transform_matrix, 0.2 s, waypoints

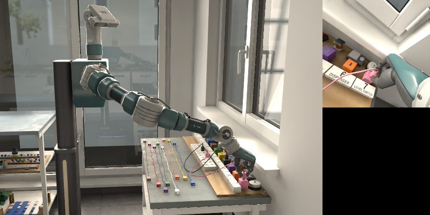R 688 -344 879, 6 7 -100, 100 0 6, 4, tips 14 33 124, 16 60 125, 7 45 63, -10 43 55, -22 42 51. Base. Camera 187 -1615 1434, 11 97 -20, 99 -11 1
matrix: -0.002 0.998 0.059 0.688 0.998 -0.002 0.067 -0.344 0.067 0.059 -0.996 0.879; gripper: 0.004; thumb: 0.014 0.033 0.124; index: 0.016 0.060 0.125; middle: 0.007 0.045 0.063; ring: -0.010 0.043 0.055; little: -0.022 0.042 0.051
base: 0.000 0.000 0.000

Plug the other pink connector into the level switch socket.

matrix: 0.042 0.997 0.061 0.686 0.997 -0.046 0.066 -0.343 0.068 0.058 -0.996 0.876; gripper: 0.000; thumb: 0.016 0.052 0.117; index: 0.019 0.042 0.118; middle: 0.006 0.045 0.063; ring: -0.010 0.043 0.056; little: -0.021 0.042 0.051
